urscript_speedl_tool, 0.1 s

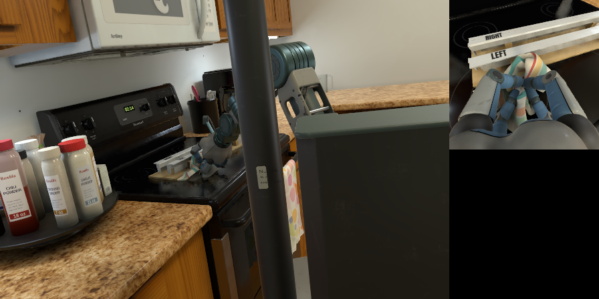R -119 341 1217, -47 59 66, 82 57 7, 10, tips 0 -14 153, 10 0 152, 0 14 154, -17 0 154. Base. Camera 1297, -3 24 97, 99 14 0

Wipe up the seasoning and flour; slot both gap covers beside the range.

speedl(in_tool([-0.128, -0.082, -0.042, 0.00, 0.00, 0.00]), a=5)
rq_move(255)
set_thumb([0.000, 0.000, 0.000])
set_index([0.000, 0.000, 0.000])
set_middle([0.000, 0.000, 0.000])
set_ring([0.000, 0.000, 0.000])
set_base([0.000, 0.000, 0.00])
